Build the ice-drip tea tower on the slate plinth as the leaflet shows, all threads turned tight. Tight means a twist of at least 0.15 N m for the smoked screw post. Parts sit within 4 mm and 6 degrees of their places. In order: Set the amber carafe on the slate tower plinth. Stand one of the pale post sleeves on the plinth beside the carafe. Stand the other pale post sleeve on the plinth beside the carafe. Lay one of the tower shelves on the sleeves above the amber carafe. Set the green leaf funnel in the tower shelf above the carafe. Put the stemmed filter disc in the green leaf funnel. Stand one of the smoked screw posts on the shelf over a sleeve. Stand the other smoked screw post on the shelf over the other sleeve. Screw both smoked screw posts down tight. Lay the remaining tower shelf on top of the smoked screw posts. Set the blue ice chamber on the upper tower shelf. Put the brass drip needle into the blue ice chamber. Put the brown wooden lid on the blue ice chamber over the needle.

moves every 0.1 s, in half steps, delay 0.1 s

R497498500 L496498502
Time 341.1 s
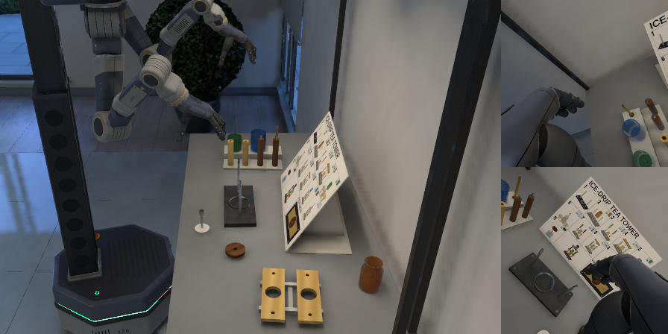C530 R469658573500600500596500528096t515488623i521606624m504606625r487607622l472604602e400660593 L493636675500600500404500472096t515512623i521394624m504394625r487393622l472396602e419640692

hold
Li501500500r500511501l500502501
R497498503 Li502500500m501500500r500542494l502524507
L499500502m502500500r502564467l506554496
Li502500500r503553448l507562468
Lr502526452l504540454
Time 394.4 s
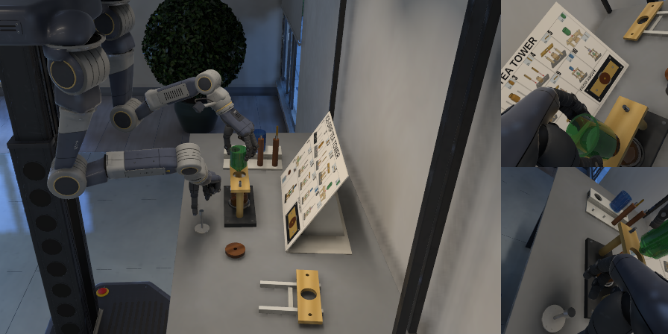C530 R469706560500600500530500596068t515492624i518601625m505550598r490540566l478539559e390660519 L496681589500600500411500546047t515484624i524422626m506423625r489457556l478459551e407663618

hold
Rm500498493
Rm500500495
Rt502499500
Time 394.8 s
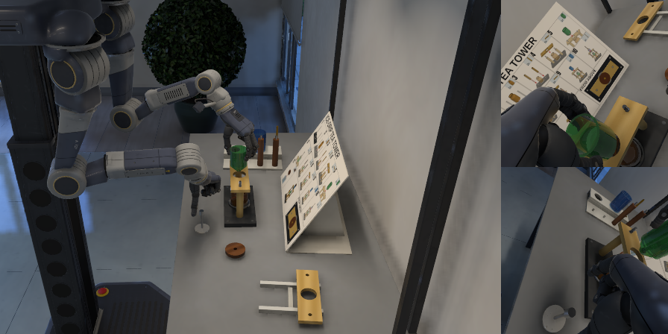C530 R469706560500600500530500596071t515488623i515606624m506543577r490540566l478539559e390660519 L496681589500600500411500546047t515484624i524422626m506423625r489457556l478459551e407663618

hold
hold
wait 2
Rt499500500
R498500499t498511502i500488502 L500500500
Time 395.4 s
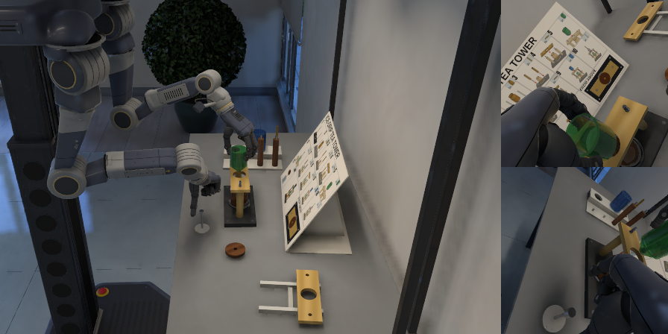C530 R469706560500600500530500596072t517487623i515606624m506544574r490540566l478539559e390660519 L496681589500600500411500546047t515484624i524422626m506423625r489457556l478459551e407663618

R498506496t498517502i499482502 L503504500
R500510494i500484501 L503508500497500500500
R498512496t500511500i500488500 L500514500
R500512497t500510500i500489500 L499516502
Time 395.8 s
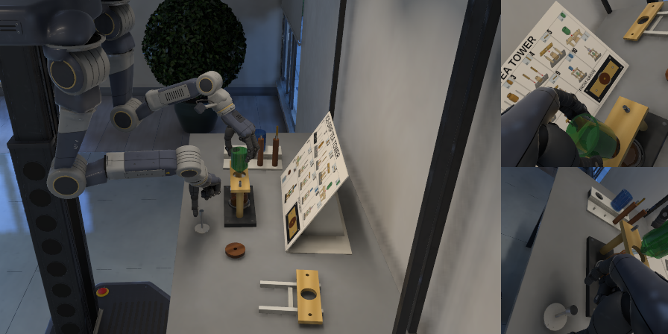C530 R469708559500600500530500596046t515504625i515587625m506544574r490540566l478539559e390660520 L497683589499600499411500546047t515484624i524422626m506423625r489457556l478459551e406663618

R498512499t500512500i500488500 L497514500
R498512499t500511500i500488500 L497514500
R497512500t500509500i500495500 L497516500
R497512500t500508500i500495500 L497518500
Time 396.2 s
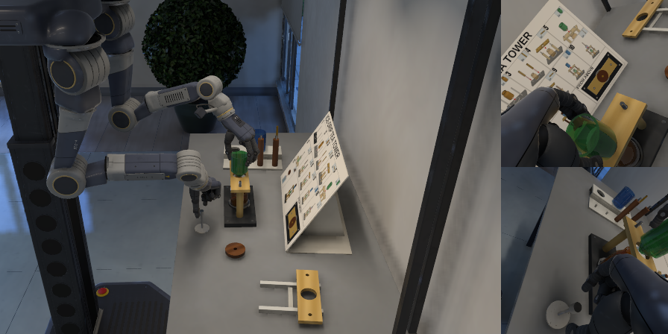C530 R469711559500600500530500596027t515517625i515574626m506543574r490540566l478539559e390660520 L497686589500600499411500546047t515484624i524422626m506423625r489457556l478459551e405663619

R497512500t500503499i500494499 L498518499
R497510500i500498500 L498514499
Rt501505499i501495499
Rt501516497i501486497m500500497r500500498l501500498
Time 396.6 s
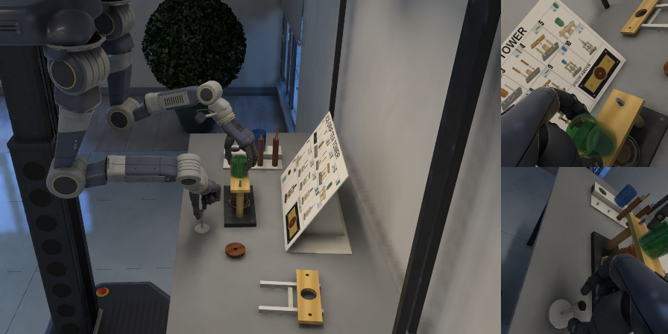C530 R469713559500600500530500596021t515521624i515571625m506543574r490540566l478539559e390660520 L497689589500600499411500546047t515484624i524422626m506423625r489457556l478459551e404663619

Rt500499500i499500500m500501500r500500501l501500500
Rt499497501i499504501m500500501r500500501
Rt499498502i499501502m500500502r500500501 Lt501489499i499506499m500504499
Rt500502501i500497501 Lt500498500i500501500m500501500
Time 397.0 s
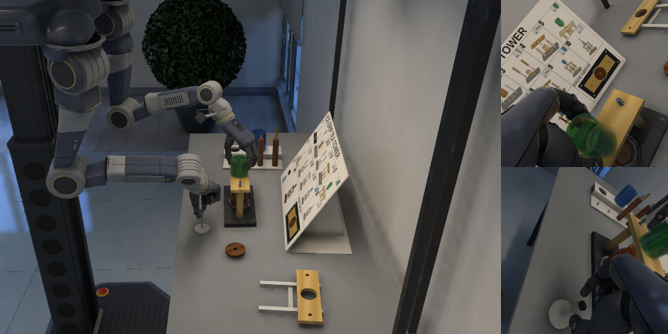C530 R469713559500600500530500596018t515524624i515569625m506544574r490540566l479539559e390660520 L497689589500600499411500546047t515484624i524422626m506423625r489457556l478459551e404663619

Rt500505500i500495500 Lt500501500i500499500m500499500
Rt500507500i500494500 Lt500502500i500497500m500497500
Ri501494500 Lt500503500i500496500m500496500
Ri501494500 Lt500506500i500494500m500494500r500501501l500501501
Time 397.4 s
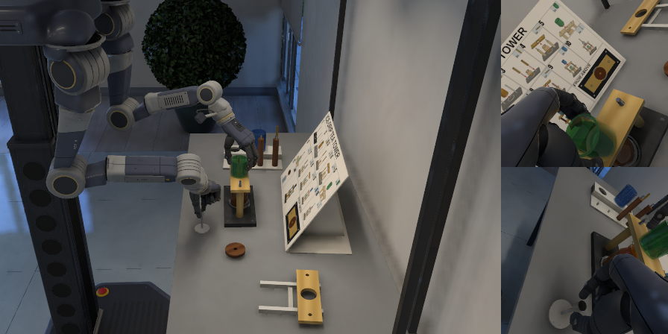C530 R469713559500600500530500596006t515531625i515561626m506544574r490540566l479539559e390660520 L497689589500600499411500546052t515487625i524419626m506420625r489457556l478459551e404663619

Rt500505500i501493500 Lt500509500i500492500m500492500r501503503l500501504
Rt500505500i500494500 Lt500507500i500494500r500502506l500501503
Rt500503499i500496499 Ll501501506
Rt501508497i501493497m500500498r500500498l500500499 Lt500501500r500500503l501501504
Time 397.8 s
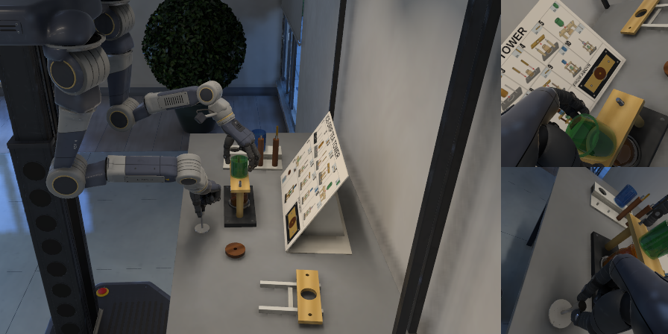C530 R469713559500600500530500596003t515533625i516558627m506544574r490540566l479539559e390660520 L497689589500600499411500546068t515495625i524412626m506412625r490460561l478460555e404663619

Rt501512496i502489495m500500497r500500497l500500497 Lr500500502l501501504
Rt501513496 Lr500500502
Rt501513496i502487495m500500497r500500497 Lr500500502
Ri502488496m500500497r500500497l501501498 Lr500500502l500500501
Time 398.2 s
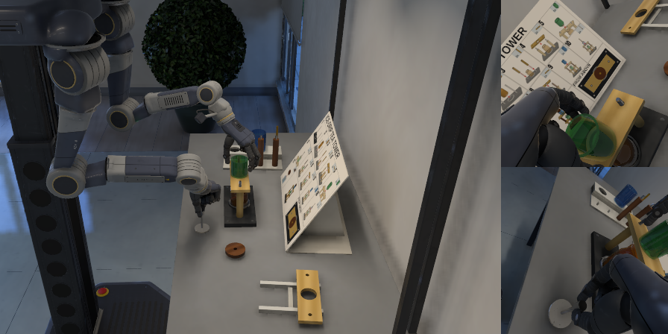C530 R469713559500600500530500596002t515534624i516557625m506544571r490540563l479539556e390660520 L497689589500600499411500546068t515495625i524412626m506412625r490460564l479461559e404663619

Rm500500497l501501498 Lr500500502
R500500500m500500497r500500497l501501498 L499496502r500500502
R500492500m500500497l500500498 L499488502
R500472500498502499500m500500497r500500497l500500498 L498476499
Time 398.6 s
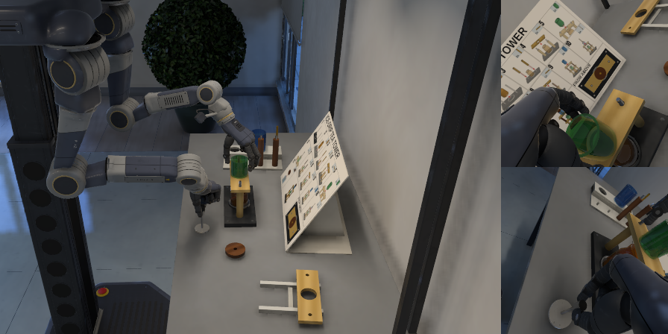C530 R469713559500600500530500595002t515534624i516557626m506544568r490540560l479540554e390660520 L497688589500600499411500546068t515495625i524412626m506412625r490460566l478461559e404663619

R502452501498504499500 L500464506500498500500
R505432507500510500500m500500497r500501498l500501498 L504456520500492500500
R511416515500516500500 L508462542500480500500
R520402523500520500500 L518482571500462500500
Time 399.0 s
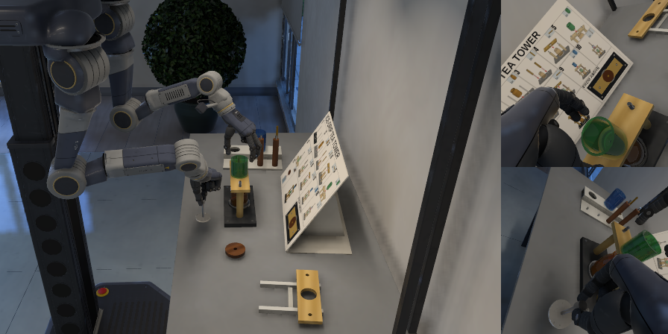C530 R471698560501600500537500593002t515534624i516557626m507544565r490541557l479541552e391660518 L498680594500600499408501539068t515495625i524412626m506412625r490460566l478461559e407663618

R529394533502522501500m500501498r499501499l500501499 L523502595502450501500
R538394541502524501500 L527512606502444501500
R544398547500524500500 L530516609500440500500
R549404553500524500500r500501499 L529516610501440498500
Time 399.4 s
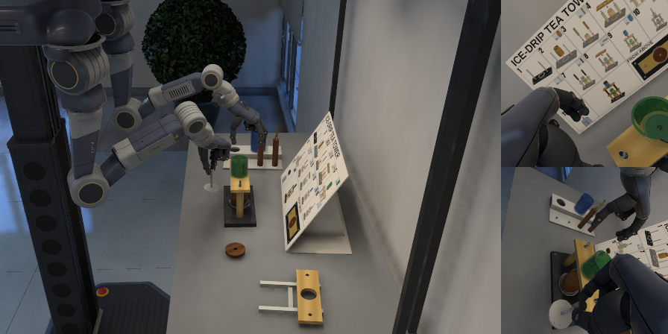C530 R479675569500600500552500585002t514534624i516557626m507545563r490542557l478542551e412662510 L505682616500600498400500498068t515495625i524412626m506412625r490460566l478461559e408662618

R552410559500524500500 L527516609503440500500
R555416564502524501500 L527516609503440500500
R555436564503524500500 L525516605503444500500
R551478558501520498500 L522516596503448500500
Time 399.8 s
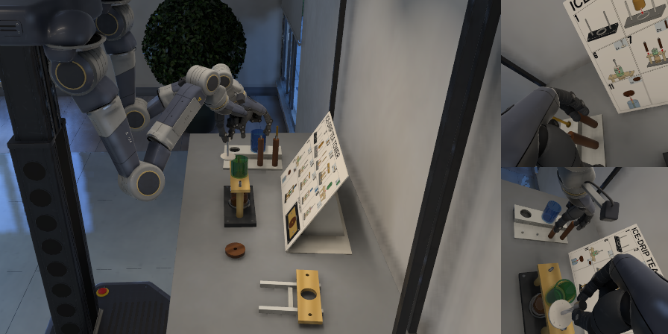C530 R492658583500600499566501575002t514534624i516557626m507545563r490542556l478542551e443654511 L511686640500600499411499454068t515495625i524412626m506412625r490460566l478461559e415662617

R538516541501516498500 L520516581501456498500
R518538521501512498500e499500502 L515518561501468498500
R505538504501508498500 L508518539502478501500
R500522497 L502510515
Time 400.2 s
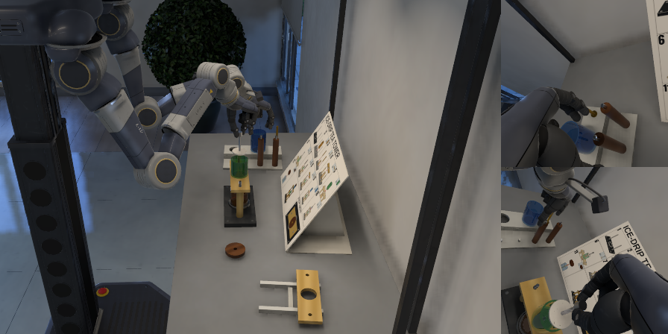C530 R497664589500600499573500568002t514534624i516557626m507545563r490542556l478542551e446653513 L515690655500600499426499433068t515495625i524412626m506412625r490460566l478461559e422660617

L499502502501498498500
L498498499
hold
hold
hold
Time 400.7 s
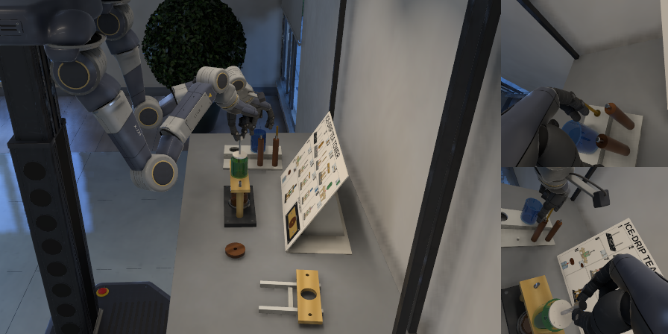C530 R498665589500600500573500568002t514534624i516557626m507545563r490542556l478542551e445653513 L515691655500600500427500432068t515495625i524412626m506412625r490460566l478461559e422660617

L498498496
hold
hold
hold
R496502499503500500500 L498516499t500494500i500506500m500507500
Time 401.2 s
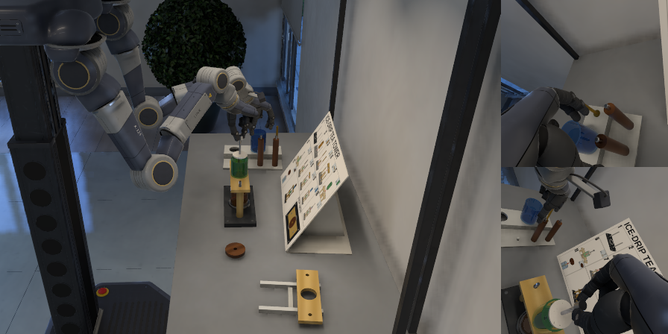C530 R498665589500600500573500568002t514534624i516557626m507545563r490542556l478542551e445653513 L515691655500600500427500432068t515495625i524412626m506412625r490460566l478461559e422660617

R494506500t503512497r500501500 L500534497t500489500i500511500m500512500
R496510499503500500500 L498544499t500489500i500511500m500512500
R497514497 L498546499t500490500i500511500m500510500
R498514499 L498542499t500492500i500505500m500505500
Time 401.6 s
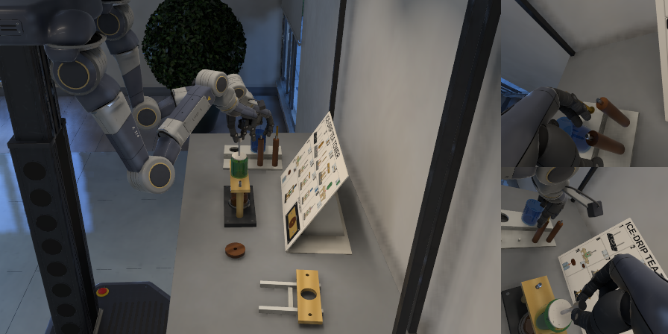C530 R497667589500600502573498568002t516534625i516557626m507545563r490543556l478542551e442655513 L515700655500600500427500432045t515484625i524423626m506425625r490460566l478461559e420661617

R498512499 L498532499t500497500i500505500m500503500
R498514499 L497518500t500497500
R498518499 Lt501498499i500503499m500502499
R496526499 Lt501493499i500504499m500504499r500500498l501500498
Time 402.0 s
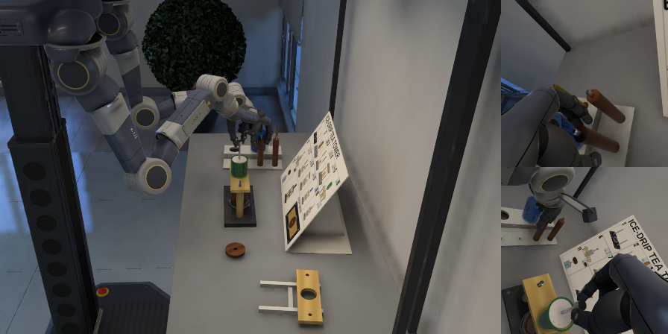C530 R497671589500600502573499568002t516534625i516557626m507545563r490543556l478542551e440656512 L515705655500600500427500432036t515479625i524428626m506428625r490460566l478461559e419661618

R496534499 Lt500499500i500499500m501500500r500500501l501500500
R498536499 Li500499501r500500501
R498532499t501512496 Lm500498501r500500501l500500501
R498524499
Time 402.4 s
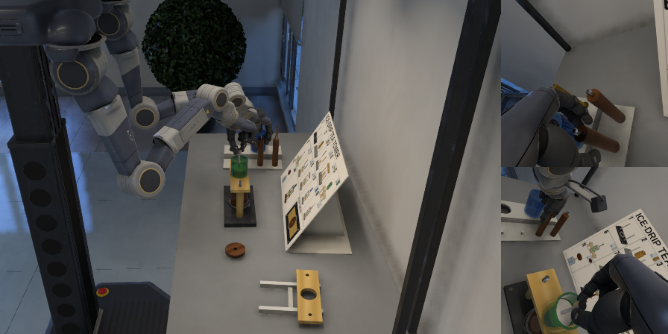C530 R497679589500600502573499568002t516534625i516557626m507545563r490543556l478542551e436658512 L515705655500600500427500432035t515478624i524428626m507428625r490460566l479461559e419661618

R498516499
R497508500
hold
hold
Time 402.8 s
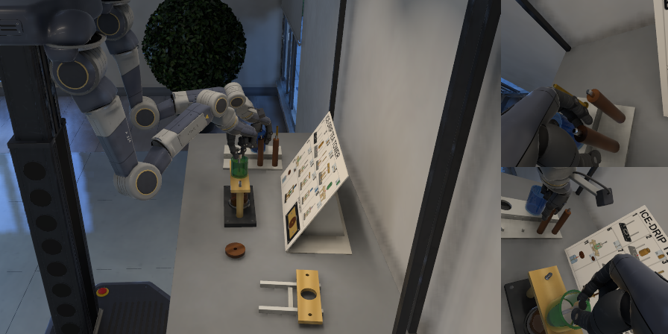C530 R497681589500600502573498568002t515534624i516557626m507545563r490543556l478542551e435658511 L515705655500600500427500432035t515478625i524429626m506428625r490460566l479461559e419661618

hold
Rt500506498i501494498 Lt500491500i500507500m500509500
Rt500499500i500499500 Lt500488500m500512500
Rt500499500i500502500 Li500507500
Rt500497500i499503500 Lt500495500i500507500
Rt500497500i499504500 Lt500497499i500504499m500502499
